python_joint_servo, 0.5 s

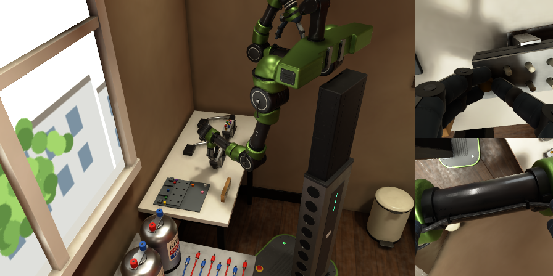R joints -5 79 126 -4 115 2, 276 -197 1626, 0 0 -100, 100 0 0, 126, tips 0 -75 146, 12 74 147, -12 74 147. L joints -5 7 88 36 -83 107, 525 126 954, -1 4 -100, 23 -97 -4, 3, tips 0 16 144, 12 -2 146, -12 -7 146. Torso joints 815. Base. Camera -663 1273 2261, 60 -56 -58, -71 -70 -5
right.servo_j([-0.091, 1.383, 2.202, -0.065, 2.001, 0.043])
right.gripper.move(0.126)
right.move_thumb(0.000, -0.075, 0.146)
right.move_index(0.012, 0.074, 0.147)
right.move_middle(-0.012, 0.074, 0.147)
left.servo_j([-0.081, 0.126, 1.528, 0.628, -1.447, 1.871])
left.gripper.move(0.003)
left.move_thumb(0.000, 0.016, 0.144)
left.move_index(0.012, -0.002, 0.146)
left.move_middle(-0.012, -0.007, 0.146)
torso.move(0.815)
base.move(0.000, 0.000, 0.000)

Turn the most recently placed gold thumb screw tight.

right.servo_j([-0.092, 1.385, 2.205, -0.065, 1.997, 0.044])
left.servo_j([-0.078, 0.214, 1.420, 0.662, -1.744, 1.446])
left.gripper.move(0.007)
left.move_thumb(0.000, 0.018, 0.145)
left.move_index(0.012, -0.004, 0.146)
left.move_middle(-0.012, -0.009, 0.147)
